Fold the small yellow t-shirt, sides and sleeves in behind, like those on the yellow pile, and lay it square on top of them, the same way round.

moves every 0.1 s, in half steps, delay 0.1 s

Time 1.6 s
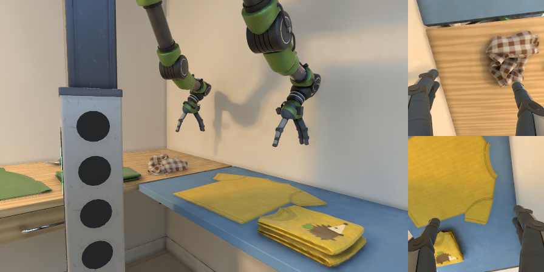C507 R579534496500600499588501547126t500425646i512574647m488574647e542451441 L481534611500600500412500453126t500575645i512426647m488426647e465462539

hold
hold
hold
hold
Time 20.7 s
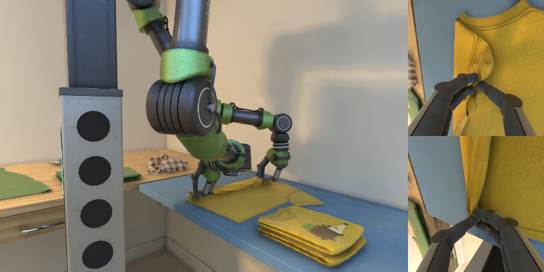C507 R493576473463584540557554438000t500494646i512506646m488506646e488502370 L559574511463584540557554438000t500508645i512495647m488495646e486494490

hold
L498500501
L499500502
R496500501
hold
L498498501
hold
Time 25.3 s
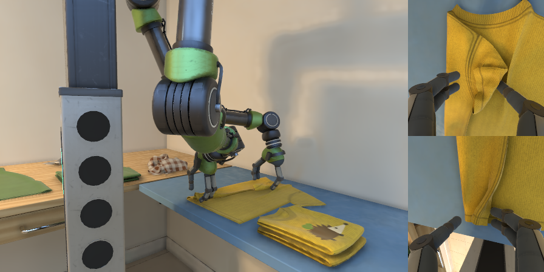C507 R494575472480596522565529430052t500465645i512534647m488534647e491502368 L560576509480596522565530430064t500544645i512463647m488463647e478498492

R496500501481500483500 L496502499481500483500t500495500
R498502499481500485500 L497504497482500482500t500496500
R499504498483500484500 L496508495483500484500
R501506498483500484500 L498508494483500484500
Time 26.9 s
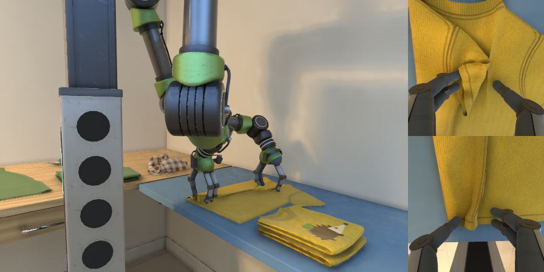C507 R498577467500600500568500426052t500465645i512534647m488534647e494503372 L564578502500600500568500426058t500538646i512463647m488463647e471500493

R514502482 L520498476
R514502482 L522498475
R515500481 L523498473
R515500481 L523498473
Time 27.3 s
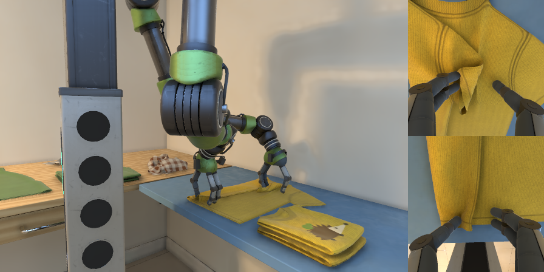C507 R500577465500600500568500426052t500465645i512534647m488534647e493502370 L567578498500600500568500426058t500538646i512463647m488463647e474499492

R515500481 L522500473
R515500481 L524498475
R515500481 L522500475
R515500481 L522498475
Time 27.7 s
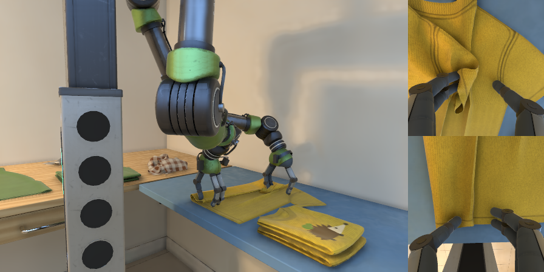C507 R503577462500600500568500426052t500465645i512534647m488534647e492502368 L571578494500600500568500426058t500538646i512463647m488463647e478498492

R515500481 L521498478
R515500481 L521498478
R515498481 L519498480
R514496482 L517494481
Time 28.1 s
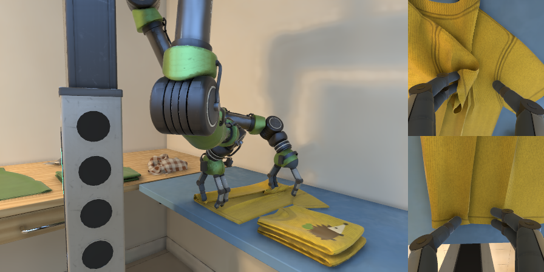C507 R506578459500600500568500426052t500465645i512534647m488534647e490501367 L575578490500600500568500426058t500538646i512463647m488463647e481497491

R514492482 L517490481
R514488482 L516486483
R514484482 L514482484
R512482484 L513480486
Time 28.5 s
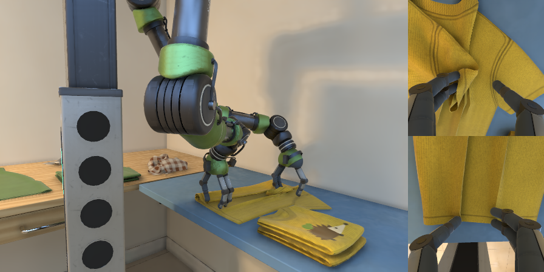C507 R508576456500600500568500426052t500465645i512534647m488534647e488501365 L578577488500600500568500426058t500538646i512463647m488463647e484495490

R511482487 L511482489
R509486489 L510484491
R506490492 L506488492
R505492495 L503492495
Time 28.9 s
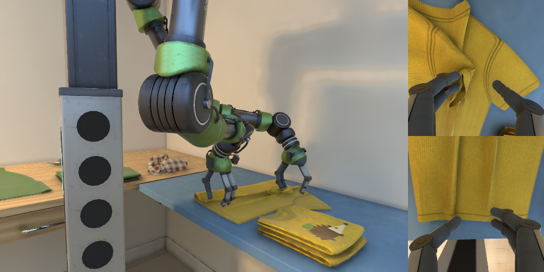C507 R510574454500600500568500426052t500465645i512534647m488534647e486500364 L580574486500600500568500426058t500538646i512463647m488463647e485495490

L501494498
L499496498
hold
hold
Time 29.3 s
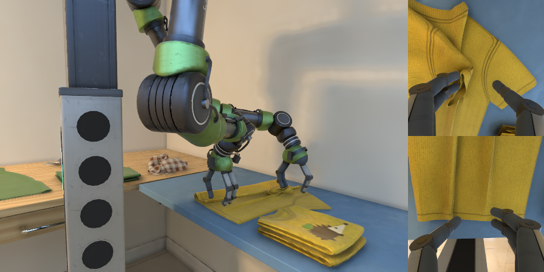C507 R511573453500600500568500426052t500465645i512534647m488534647e486500364 L581573485500600500568500426058t500538646i512463647m488463647e486495489

hold
R494500502 L497500503t500498500i500502500m500502500
R493500506 L495500505t500494499i500505499m500505499
R489500511 L490500509502500501500t500498500i500502500m500502500
R484500517 L489500511
R481500520 L487500514503500503500
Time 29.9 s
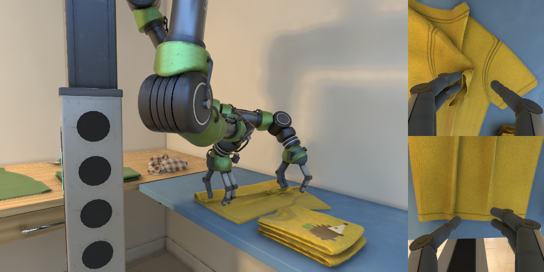C507 R510573454500600500568500426052t500465645i512534647m488534647e486500364 L580573486500600500568500426052t500535645i512466646m488466646e485495490

R479500521 L487500514503500503500i500499500
R477500523 L489500513503500503500
R477500523 L493502510503500503500
R477500523 L494506510503500503500
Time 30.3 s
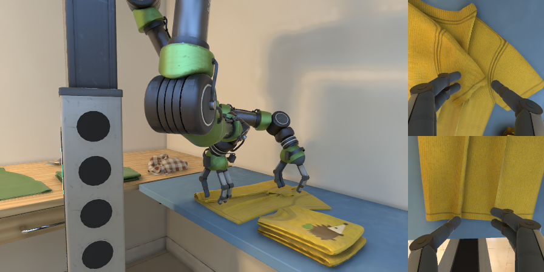C507 R507573457500600500568500426052t500465645i512534647m488534647e488501365 L578574488498600502568503426054t500536646i512465647m488465647e485495490

R479500522 L496508507503500503500
R479500522 L495512505505500503500
R481500520 L495512505
R482500518 L497512503
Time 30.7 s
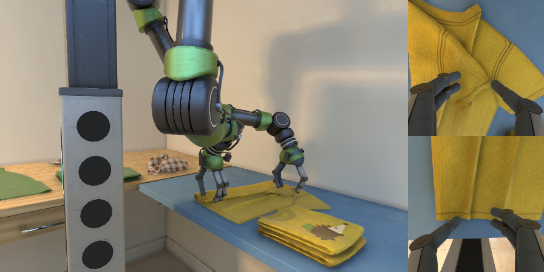C507 R504573461500600500568500426052t500465645i512534647m488534647e491501367 L578575490496600504568505426054t500536646i512465647m488465647e486495490

R487500514 L497508503502500501500
L498506501
hold
hold
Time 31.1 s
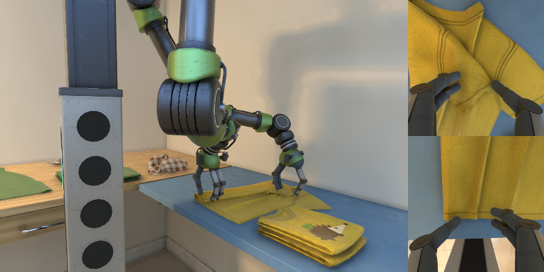C507 R502574464500600500568500426052t500465645i512534647m488534647e492502369 L578577490495600505567507427054t500536646i512465647m488465647e486494490

hold
L500496500t500504500i500496500m500496500
L501494502499502498500t500512500i500488500m500488500
L504492505498506499500
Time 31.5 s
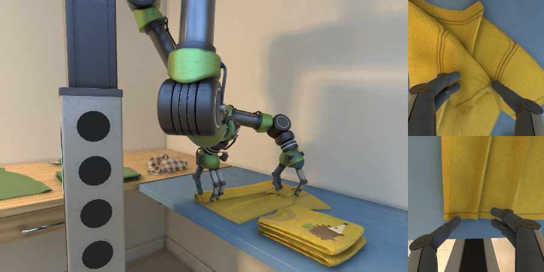C507 R502574464500600500568500426052t500465645i512534647m488534647e492502369 L578577490495600505567507426058t500538646i512463647m488463647e487494490

L505492509498508499500
L507492510498510499500
L507492510499510498500
L507494509498512499500
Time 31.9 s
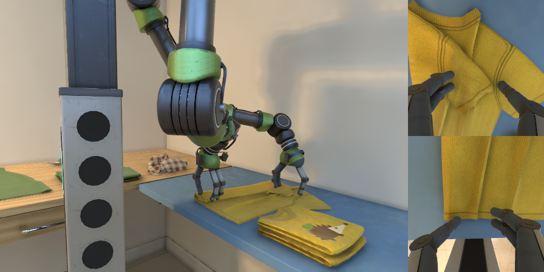C507 R502574464500600500568500426052t500465645i512534647m488534647e492502369 L579576491496600504564506424077t500547646i512453647m488454647e488494491

L507498509498512499500
L507500509498512499500
L506502507498510499500
L505506505498510499500
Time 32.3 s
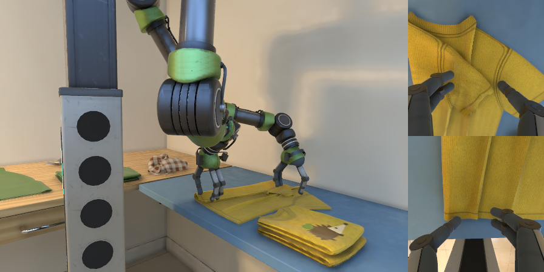C507 R502574464500600500568500426052t500465645i512534647m488534647e492502369 L580576493497600503559504419077t500548646i512453647m488454647e490492492

L504510505498510499500
L504510505499508498500
L501506504499506498500
hold
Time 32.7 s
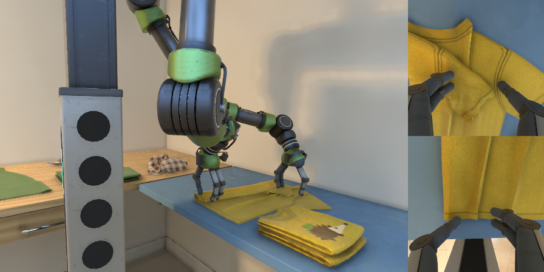C507 R502574464500600500568500426052t500465645i512534647m488534647e492502369 L581577494498600503555503416077t500548646i512453647m488454647e493491493

hold
L498500501
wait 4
L498500499
L498502499
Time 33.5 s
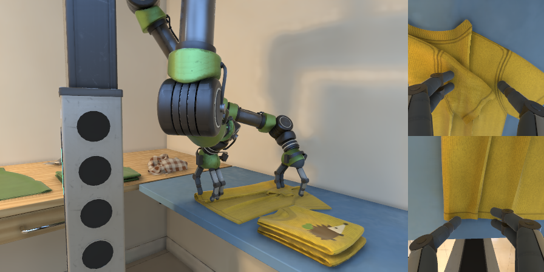C507 R502574464500600500568500426052t500465645i512534647m488534647e492502369 L581578494498600503554503416077t500548646i512453647m488454647e493490494

L498504499
hold
L500502500
L498502501
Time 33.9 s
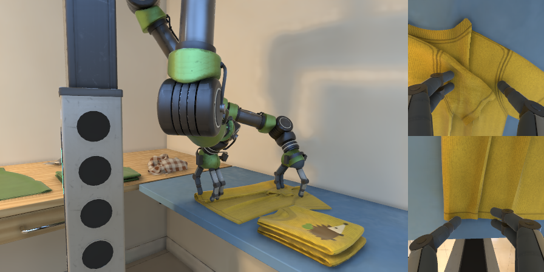C507 R502574464500600500568500426052t500465645i512534647m488534647e492502369 L581579494498600503554503416077t500548646i512453647m488454647e493490494

L498504501
hold
L498504499
hold
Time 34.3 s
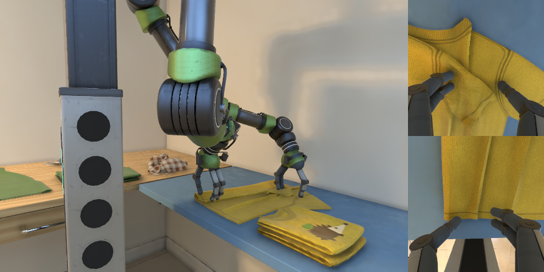C507 R502574464500600500568500426052t500465645i512534647m488534647e492502369 L581579494498600503554503416077t500548646i512453647m488454647e494490494

Lt500501500
L498500501m500499500
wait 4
L496500501t500505500i500495500m500495500
L495500504t500515499i500485500m500485500
L493502506t500526498i500474499m500474499
L493502506t500527497i500471497m500471497
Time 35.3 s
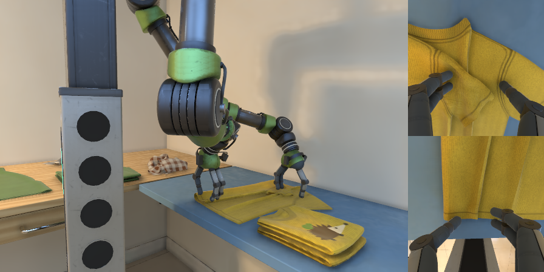C507 R502574464500600500568500426052t500465645i512534647m488534647e492502369 L581579494498600503554503416089t500553646i512448647m488448647e494490494

L493500506t500522495i500477495m500477495
L493500506t500513496i500492498m500493498
L493498506t500500501i500504502m500504502
L493498506t500488505i500510504m500510504
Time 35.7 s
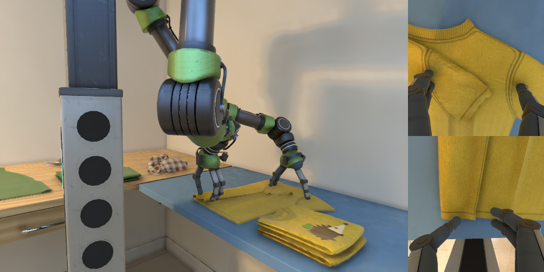C507 R502574464500600500568500426052t500465645i512534647m488534647e492502369 L580580495498600502554503416126t500582641i512419643m488419644e493490494

L493498506t500481507i500513505m500512505
L493498506t500479506i500514505m500514505
L493502506498500501500
L492504508t500490502i500506501m500506501
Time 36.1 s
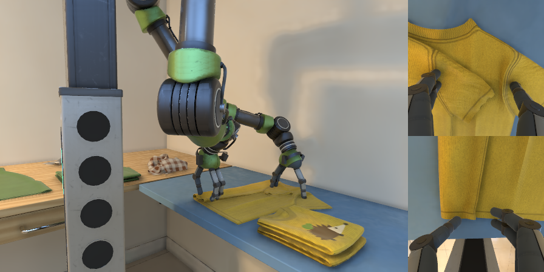C507 R502574464500600500568500426052t500465645i512534647m488534647e492502369 L580579496499600502554502416120t500568647i512431649m488431649e492491494

L492504508500500500500t500497501i500501500m500501500
L492504508t500500499i500499499m500499499
L492504508t500502499i500497499m500497499
L492504508t500503499i500496498m500496498
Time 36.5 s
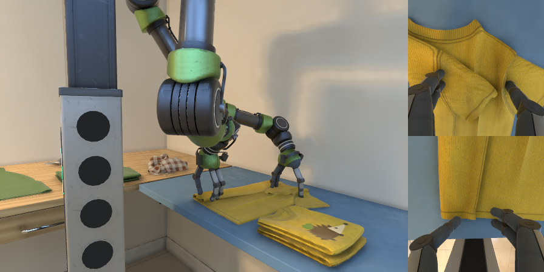C507 R502574464500600500568500426052t500465645i512534647m488534647e492502369 L579579497499600501554502416110t500563648i512436650m488436650e492491495

L492504508
L492502508t500502500i500497499m500497499
L493502506t500501499
Li500498499m500498499
